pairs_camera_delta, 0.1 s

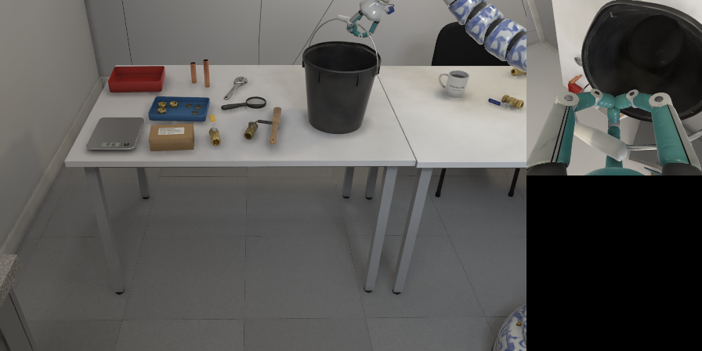R 315 -500 1792, -47 54 70, -5 77 -63, 0, tips 0 -7 132, 5 5 132, -9 4 131. Camera 1709, 1 -81 -58

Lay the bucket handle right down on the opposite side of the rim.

position x=+4 y=-2 z=+6 rotation rx=+0.0 ry=-0.9 rz=-1.3 grip=+27 thumb thumb_x=+0 thumb_y=-19 thumb_z=+3 index index_x=+17 index_y=+9 index_z=+1 middle middle_x=-14 middle_y=+8 middle_z=+2
